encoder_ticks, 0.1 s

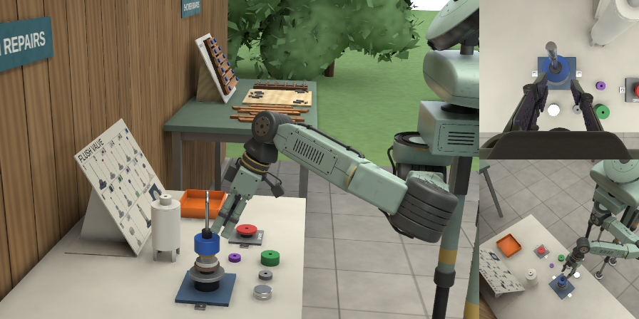R joints -86 98 70 125 -93 -83 -42, 665 137 166, 41 -1 -91, 0 -100 1, 42. Torso joints 604. Base. Camera 496 1372 691, 11 -95 -29, -99 -12 2
1068,3168,2839,3472,989,1104,1570,42,604,0,0,2048

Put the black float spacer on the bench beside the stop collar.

1087,3168,2860,3443,1021,1128,1582,42,603,0,0,2048
